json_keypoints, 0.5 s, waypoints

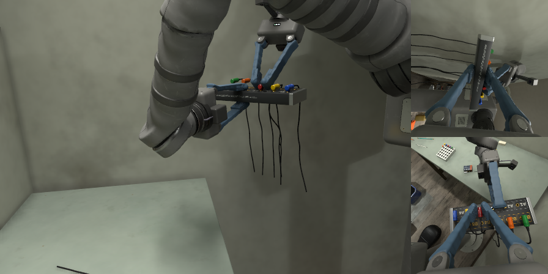R 327 271 311, -9 63 -77, 99 14 0, 9. L 376 289 278, 13 -99 10, 0 10 100, 24. Camera -161 899 417, 71 -65 -28, -69 -73 -5
{"right": {"points": [338.1, 194.8, 403.3, 312.9, 268.7, 311.1, 341.7, 272.7, 311.0]}, "left": {"points": [360.7, 407.3, 265.9, 376.1, 291.1, 299.5, 376.1, 286.7, 255.7]}}

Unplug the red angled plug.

{"right": {"points": [338.5, 194.9, 407.8, 317.9, 269.6, 315.6, 337.8, 272.4, 315.6]}, "left": {"points": [360.4, 408.5, 246.8, 375.9, 290.9, 267.5, 376.0, 289.1, 247.6]}}
